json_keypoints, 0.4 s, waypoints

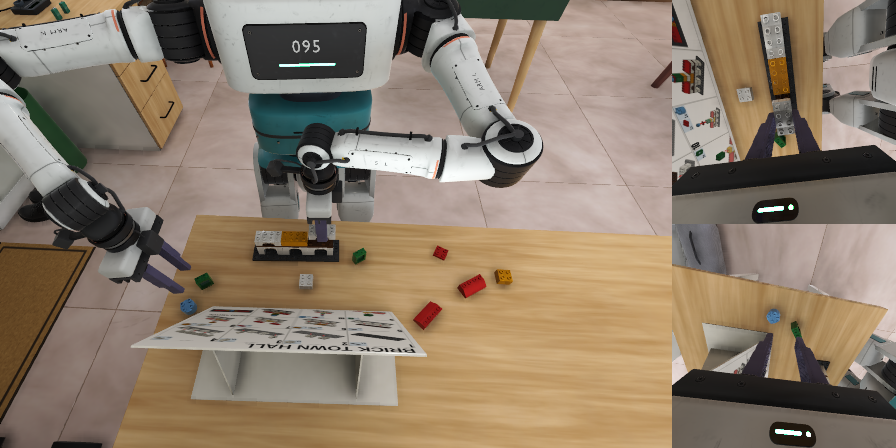R 399 -295 109, 1 19 -98, -100 7 0, 41. L 292 12 105, 0 1 -100, -100 6 0, 31. Base. Camera 706 16 741, -56 4 -83, 6 100 1
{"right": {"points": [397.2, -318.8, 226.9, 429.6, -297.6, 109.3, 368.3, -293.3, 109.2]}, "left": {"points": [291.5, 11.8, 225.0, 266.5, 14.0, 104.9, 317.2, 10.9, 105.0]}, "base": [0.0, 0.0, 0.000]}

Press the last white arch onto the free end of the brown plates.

{"right": {"points": [397.2, -318.9, 227.3, 429.6, -297.6, 109.6, 368.4, -293.3, 109.6]}, "left": {"points": [292.3, 9.6, 223.4, 281.9, 10.2, 103.4, 301.9, 8.8, 103.3]}}
